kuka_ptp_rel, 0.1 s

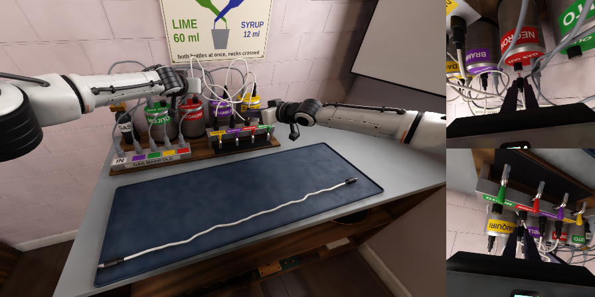R joints 91 43 -105 77 66 -12 30, 753 -184 146, 81 43 -40, -46 89 0, 16. L joints 102 7 -115 49 58 -28 63, 832 41 226, 89 -19 -40, 21 98 0, 16. Torso joints 313. Base. Camera 154 -9 472, 76 -8 -65, -11 -99 0

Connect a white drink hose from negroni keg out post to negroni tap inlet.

R: PTP_REL {A1 -0.48, A2 -0.01, A3 0.42, A4 -0.02, A5 -0.68, A6 -0.04, A7 0.34}
R: GRIP(0.0)
L: PTP_REL {A1 -0.18, A2 -0.07, A3 0.02, A4 -0.20, A5 -0.09, A6 0.11, A7 -0.01}
L: GRIP(0.0)
